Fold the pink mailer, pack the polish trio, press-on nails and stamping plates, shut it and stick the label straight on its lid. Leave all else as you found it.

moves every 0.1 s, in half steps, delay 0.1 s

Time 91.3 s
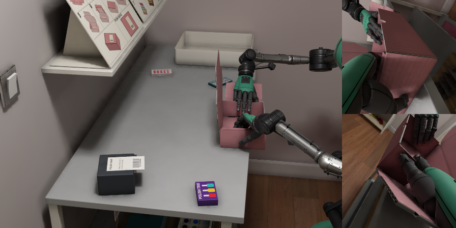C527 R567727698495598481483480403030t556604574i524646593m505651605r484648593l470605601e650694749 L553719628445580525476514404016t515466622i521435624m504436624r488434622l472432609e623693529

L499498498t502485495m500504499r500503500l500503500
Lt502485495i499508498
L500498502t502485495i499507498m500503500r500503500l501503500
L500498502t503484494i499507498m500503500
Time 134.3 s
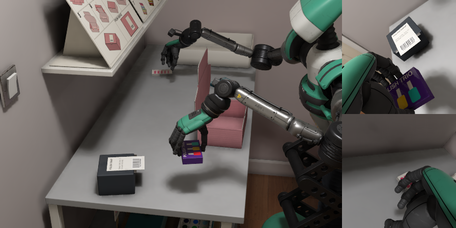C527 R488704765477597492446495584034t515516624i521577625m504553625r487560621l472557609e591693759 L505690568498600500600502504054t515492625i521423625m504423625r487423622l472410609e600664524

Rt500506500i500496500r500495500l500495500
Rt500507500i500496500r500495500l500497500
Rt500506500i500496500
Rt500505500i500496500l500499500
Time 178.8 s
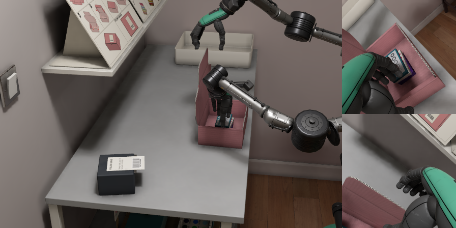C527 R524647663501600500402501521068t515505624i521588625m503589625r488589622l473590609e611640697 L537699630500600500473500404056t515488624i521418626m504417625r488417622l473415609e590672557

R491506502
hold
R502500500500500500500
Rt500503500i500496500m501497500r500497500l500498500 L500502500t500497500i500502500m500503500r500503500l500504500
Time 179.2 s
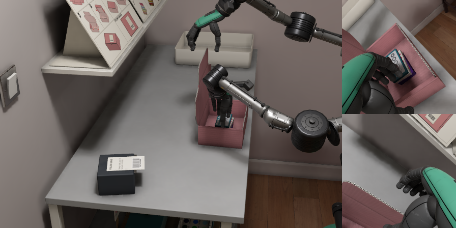C527 R522648663500600500402500521068t515505624i521588625m503589625r488589622l473590609e611640695 L537699630500600500473500404056t515488624i521418626m504417625r488417622l473415609e589672557

R500508500t500505500i500494500m501495500r500495500l500495500 L500512500500502500500t500495500i500505500m500505500r500505500l500506500
R500518502i500494500m500495500l500496500 L501524502m500505500r500505500
R500528502t500505500i500494500m500495500r500495500l499500499 L501540502500504500500t500496500i500505500m500505500r500505500l500506500
R499534504t500504500i500495500m500495500r500495500l499503498 L501550502500506500500t500496500i500506500m500505500r500505500l500506500
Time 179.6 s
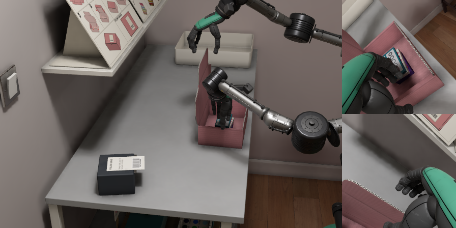C527 R522651663500600500402500521058t515510624i521582625m504584625r488585622l474583611e611641696 L537702630500600500472500404047t515484625i521422626m504422625r488422622l473421609e590673557

R497538503t500504500i500495500m500495500r500495500l499503498 L500552502500506500500t500496500i500506500m500505500r500505500l500506500
R498536501t500504500i500495500m500495500r500495500l499508498 L499546504500506500500t500496500i500506500m500505500r500505500l500505500
R500526502t500504500i500495500m500495500r500495500 L501530502t500496500i500506500m500505500r500505500l500505500
R501514502t500504500i500495500m500495500r500495500 L502514500t499496500i500506500m500505500r500505500l500505500
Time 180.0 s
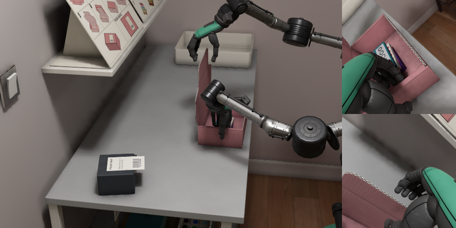C527 R521659664500600500402500521047t515515624i521576625m504578625r488579622l473586610e610646700 L537713631500600500467500405036t516480625i521429626m504428625r488428622l473428609e590678559

R502504500t500504500i500496500m500495500r500495500 Lt499495500i500506500m500505500r500505500l500505500
Rt500504500i500496500m500495500r500495500 Lt500495500i500506500m500505500r500505500l500505500
Rt500504500i500496500m500495500r500495500 Lt500495500i500506500m500505500r500505500l500505500
R500500500t500504500i500496500m500495500r500495500 Lt500495500i500506500m500505500r500505500l500505500
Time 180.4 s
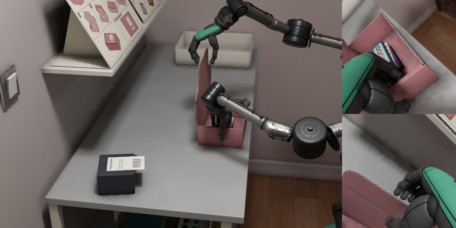C527 R521660664500600500402500521037t515519624i521571625m504571625r488572622l473590609e610648701 L537714631500600500467500405024t515474625i521437626m504435625r488434622l473434609e591679559

Rt500504500i500496500m500495500r500495500 Lt500495500i500506500m500505500r500505500l500505500
Rt500504500i500496500m500495500r500495500 Lt500495500i500507500m500506500r500505500l500505500
Rt499504500i500496500m500495500r500495500 Lt500495500i500507500m500506500r500505500l500505500
Rt499504500i500496500m500495500r500495500 Lt500494500i500502499m500506500r500505500l500505500
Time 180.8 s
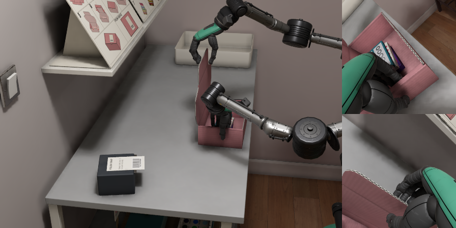C527 R521660664500600500402500521027t516524624i521566625m504565625r488566622l472590609e610648701 L537714631500600500467500405011t515468625i521443626m504441626r488440622l472441609e591679559

Rt500504500i500496500m500495500r500495500 Lt500497500m500506500r500505500l500505500
Rt500504500i500496500m500495500r500495500 Lt500500499m500506500r500506500l500504500
Rt500504500i500496500m500495500r500495500 Lt500492498i500509498m500501499r500508500l500506500
Rt500504500i500495500m500495500r500495500 Lt501485495i499512497m501502497
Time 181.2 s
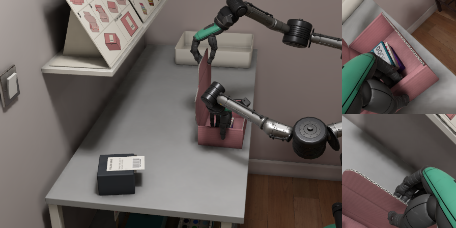C527 R521660664500600500402500521016t515528624i521561625m504559625r488560622l472590609e610648700 L537714631500600500467500405008t515468625i521444626m504446627r488447622l472446609e591679559

R502498500501502504500t500504500i500495500m500495500r499495500 Lt502480493i499513496m501503497
R504500499502502509500t500504500i500495500m500495500r499495500 Lr501504498
R506500500504500517500t500504500i500495500m500495500r500495500 Lr501505498
R508500500506500526500t500504500i500495500r500496500
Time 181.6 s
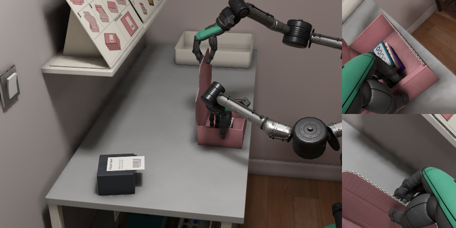C527 R521660664495600501402495521006t515533625i521555625m504553626r487554622l472590609e611649702 L537714631500600500467500405005t515466624i521446626m505447625r487449623l472450609e591679559

R511500499506500532500t500504500i500496500
R513504497505500536500t500505500
R513506497507500537500t500505498i500497498m500497498r500498499e520524546
R513506497508500535500t501511495i499494497m500495497r501497499e520520542 Le499494498
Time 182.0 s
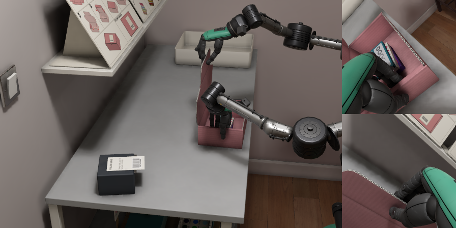C527 R523660664470595506407470520001t515536625i521552626m504552626r487552622l472590609e614655712 L537714631500600500467500406005t515466624i521446626m505447625r487450623l472450609e591679559

R515510498508500535500t502517493i499491496m500494497r501496498l501499500
R517512496507500537500t502516494i499492497
R519516497508500535500
R517518498506502534500l500499500 Lm500502499r501506497
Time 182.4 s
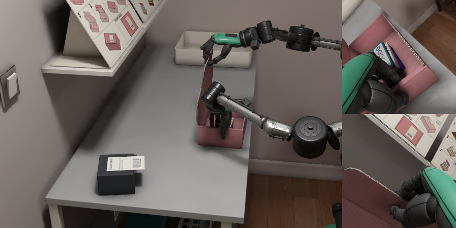C527 R525661663446583512418445517000t515537624i521551625m503551625r488552622l473589609e618660720 L537714631500600500467500405005t515466624i521446626m505447625r487450623l472450609e590678559

R513524497506502534500
R511530499508502535500e516530518
R511534499508500535500t502513496i499490496l500499500e515530516
R508538500508502535500e514534512
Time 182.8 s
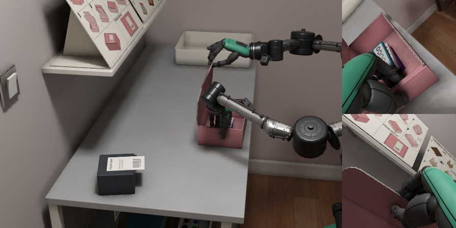C527 R529663662426565516436424514000t515539623i521552626m503552626r487553622l473588609e622665725 L538714631500600500467500405005t515466624i521446626m504447625r487450623l472450609e590678559

R504544501508502535500m501492496r501494497l500499500e511538505
R502544500508502535500e508538500
R498548501508502535500t501510496l500499500e505540497
R493550502506502534500e502540492
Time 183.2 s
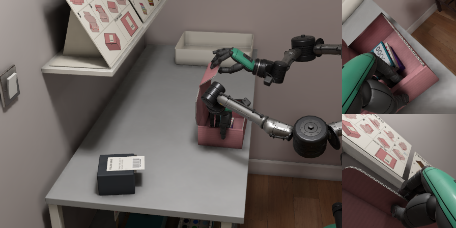C527 R531668662411542519459409509000t515540623i521552626m503553626r487553622l472587609e624672726 L538714631500600500467500405005t515466624i521446626m504447625r487450623l472450609e591678559

R487550503506502534500e499536485
R484550504506502532500r500496498l500499500
R491542502505500522500
R502532500502500509500 L500502500500500500500
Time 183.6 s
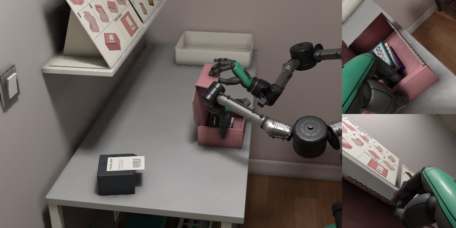C527 R529675662404517521483401504000t515537624i521552625m503553626r487551621l473586609e624679724 L537714631500600500467500406005t515466624i521446626m504447625r487450623l472450609e591678559

R511520499
R513514497500502492500
R507512498 Li499511496m500501500r501507496
R500512500498500493500
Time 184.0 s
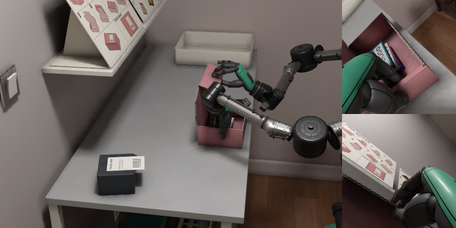C527 R532676661403515521486401503001t515537623i521553626m503554627r487552621l472585609e625681724 L538714631500600500467500406005t515466624i521446626m504447625r487450622l472450609e591678559

hold
hold
R494512500500500494500t501510497i499492497m501492496r501498499l500499500 L498500500t501485496i500508498r502505498
R496510501498500491500t500503499i500497499m500497499r500499500 Lt500495499i500503499m500501500r501502499
R498506500497500489500t500499500i500501500m500501500r500501500l500501500 Lt500501500i500499500m500499500r500499500l500499500
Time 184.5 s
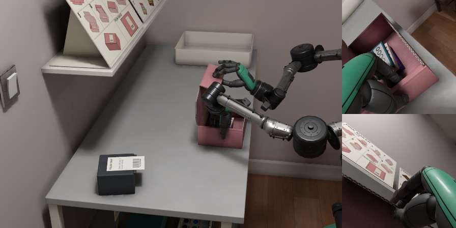C527 R532676661403515520485401503001t515537623i521553626m503554627r487552621l472585609e625681724 L538714631500600500467500406005t515466625i521446626m504447625r486450622l472450609e590678559

R499502498497500489500t500499500i500501500m500501500r500501500l500502500 Lt500501500i500498500m500498500l500498500
R500496498499500489500t500498500i500501500m500501500r500501499l500503500 Lt500502500m500497500r500498500l500497500
R503494497499500489500t500498500i500501499m500502499r500502499l500503500 Lt500502500i500498500m500497500r500498500l500497500
R503492497499502489500t500494500i500506499m500506499r500507499l501503500 Lt500505499i499491500m500493500r500497498l499493500
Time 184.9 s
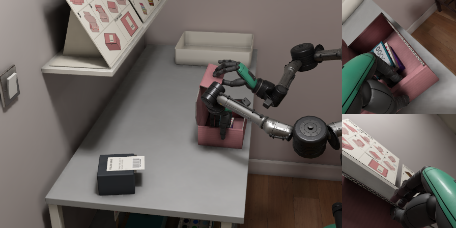C527 R533675661404521520479402505006t515536624i522556626m503557627r487555622l472587609e626681725 L537714631500600500467500406009t515468625i521444627m504445625r486448622l472449609e591678559

R502492499498502491500t500488501i500515499m500515498r499515500l501505499 L500498500t500509499i500484500m500488500r500482500l500484500
R502492499498500491500t500483501i500520498m500522499r500522500l500509497 L500494500t500513500i500484499m500486500r500478500l500479500
R505490497499500489500t500483501i499523497m502518498r501517499l500510496 L500486500t500513500i501486499m500485500r501484500l500481501
R511482499497500487500t500490500i499511499m501508499r502515498e499482506 L500462500t500507500r501489499l500487500
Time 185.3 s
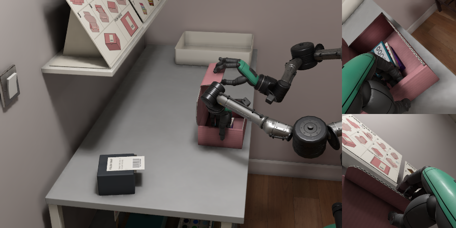C527 R534674660406528520473404506031t515524624i522570625m503571626r486570622l472593608e626680726 L537713631500600500467500405031t515477624i521430626m504433625r486433622l472434609e590678559

R518474500496500483500t500497500i499501501m501500500r501504500 L500440498500498500500m500494500l501493500
R528468513497500479500r500499501l501500500 L500434494500488498500i500499500
R536464528496500476500i500496501m500498501l500499500 L497440489500480494500
R539468541494498476500m500499500l500498501 L494452484500472490500
